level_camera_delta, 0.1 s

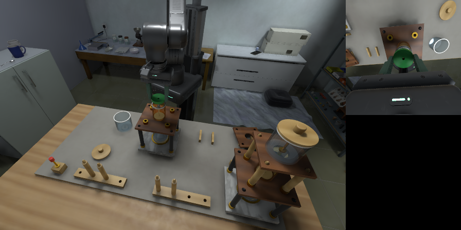R -51 371 513, 0 100 0, -98 0 21, 55. Base. Camera 655, 1 67 74, 100 -2 0

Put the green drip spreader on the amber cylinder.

R500505500500500500490 B500500500
